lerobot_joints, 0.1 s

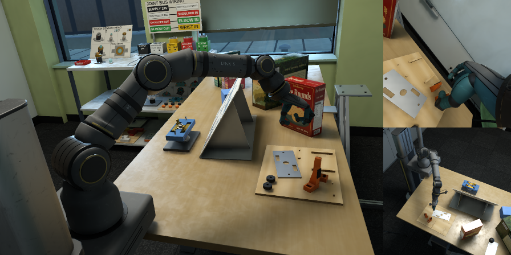R joints 27 50 -32 58 3 46 37, 464 -463 175, 0 0 -100, 15 -99 0, 22, tips 14 15 91, 14 63 91, 5 36 62. Torso joints 469. Base. Camera -435 -441 586, 86 30 -41, 29 -95 -9
{"j1.pos": 27.1, "j2.pos": 49.5, "j3.pos": -32.2, "j4.pos": 58.5, "j5.pos": 2.5, "j6.pos": 46.1, "j7.pos": 37.5, "grip.pos": 27, "thumb_x.pos": 13.8, "thumb_y.pos": 15.2, "thumb_z.pos": 90.5, "index_x.pos": 13.8, "index_y.pos": 62.8, "index_z.pos": 91.2, "middle_x.pos": 5.4, "middle_y.pos": 36.2, "middle_z.pos": 61.9, "t1.pos": 468.9, "forward.pos": 0.0, "left.pos": 0.0, "turn_left.pos": 0.0}

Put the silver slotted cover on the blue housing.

{"j1.pos": 27.1, "j2.pos": 49.9, "j3.pos": -32.2, "j4.pos": 58.0, "j5.pos": 2.5, "j6.pos": 46.3, "j7.pos": 37.6, "grip.pos": 27, "thumb_x.pos": 13.5, "thumb_y.pos": 14.9, "thumb_z.pos": 91.3, "index_x.pos": 13.7, "index_y.pos": 62.3, "index_z.pos": 91.2, "middle_x.pos": 5.4, "middle_y.pos": 36.3, "middle_z.pos": 62.0, "t1.pos": 468.9, "forward.pos": 9.2, "left.pos": -0.4, "turn_left.pos": 0.0}
